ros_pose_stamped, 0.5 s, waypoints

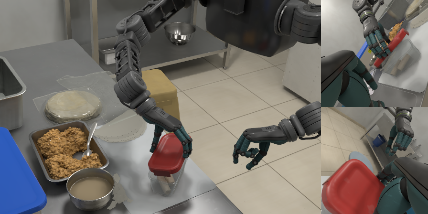R 533 158 107, 10 27 -96, -47 86 20, 96, tips 15 -10 124, 21 101 125, 4 100 125, -12 99 122. L 441 351 136, 45 -7 -89, -57 74 -35, 13, tips 15 -27 125, 15 -67 126, 6 -44 75, -10 -40 66. Camera 1280 856 918, -59 -60 -54, -73 68 5
right_pose: {position: {x: 0.5334, y: 0.1580, z: 0.1072}, orientation: {x: -0.234, y: 0.961, z: 0.123, w: 0.081}}
right_gripper: {position: 0.0956}
right_thumb: {thumb_x: 0.0150, thumb_y: -0.0101, thumb_z: 0.1235}
right_index: {index_x: 0.0209, index_y: 0.1011, index_z: 0.1249}
right_middle: {middle_x: 0.0045, middle_y: 0.0998, middle_z: 0.1253}
right_ring: {ring_x: -0.0123, ring_y: 0.0994, ring_z: 0.1217}
left_pose: {position: {x: 0.4410, y: 0.3513, z: 0.1362}, orientation: {x: -0.339, y: 0.912, z: -0.114, w: 0.203}}
left_gripper: {position: 0.0134}
left_thumb: {thumb_x: 0.0147, thumb_y: -0.0268, thumb_z: 0.1245}
left_index: {index_x: 0.0152, index_y: -0.0665, index_z: 0.1256}
left_middle: {middle_x: 0.0058, middle_y: -0.0440, middle_z: 0.0747}
left_ring: {ring_x: -0.0101, ring_y: -0.0403, ring_z: 0.0659}

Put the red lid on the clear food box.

right_pose: {position: {x: 0.5415, y: 0.1557, z: 0.1057}, orientation: {x: -0.240, y: 0.958, z: 0.121, w: 0.103}}
right_gripper: {position: 0.0806}
right_thumb: {thumb_x: 0.0143, thumb_y: 0.0079, thumb_z: 0.1275}
right_index: {index_x: 0.0210, index_y: 0.0959, index_z: 0.1261}
right_middle: {middle_x: 0.0040, middle_y: 0.0910, middle_z: 0.1254}
right_ring: {ring_x: -0.0118, ring_y: 0.0961, ring_z: 0.1220}
left_pose: {position: {x: 0.4412, y: 0.3508, z: 0.1363}, orientation: {x: -0.339, y: 0.911, z: -0.114, w: 0.203}}
left_gripper: {position: 0.0131}
left_thumb: {thumb_x: 0.0146, thumb_y: -0.0276, thumb_z: 0.1238}
left_index: {index_x: 0.0147, index_y: -0.0673, index_z: 0.1258}
left_middle: {middle_x: 0.0057, middle_y: -0.0439, middle_z: 0.0746}
left_ring: {ring_x: -0.0101, ring_y: -0.0403, ring_z: 0.0653}
